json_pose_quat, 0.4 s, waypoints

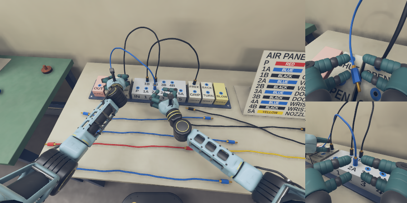R 568 -33 109, 93 34 -8, 35 -94 4, 15, tips 19 -16 109, 19 16 109, -19 16 109, -19 -16 109. L 679 191 73, 88 22 -42, 24 -97 0, 20, tips 19 18 109, 19 -18 109, -19 -18 109, -19 18 109. Base. Head 0 54. Camera 126 0 643, 58 0 -81, 0 -100 0
{"right": {"position": [0.568, -0.033, 0.109], "rotation": [0.105, -0.722, -0.145, -0.669], "gripper": 0.015, "thumb": [0.019, -0.016, 0.109], "index": [0.019, 0.016, 0.109], "middle": [-0.019, 0.016, 0.109], "ring": [-0.019, -0.016, 0.109]}, "left": {"position": [0.679, 0.191, 0.073], "rotation": [0.065, -0.836, -0.104, -0.535], "gripper": 0.020, "thumb": [0.019, 0.018, 0.109], "index": [0.019, -0.018, 0.109], "middle": [-0.019, -0.018, 0.109], "ring": [-0.019, 0.018, 0.109]}, "base": [0.000, 0.000, 0.000], "head": [0.001, 0.949]}

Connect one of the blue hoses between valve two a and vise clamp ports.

{"right": {"rotation": [0.104, -0.721, -0.145, -0.669], "thumb": [0.019, -0.015, 0.109]}, "left": {"gripper": 0.009, "thumb": [0.019, 0.012, 0.109], "index": [0.019, -0.013, 0.109], "middle": [-0.019, -0.013, 0.109], "ring": [-0.019, 0.013, 0.109]}}
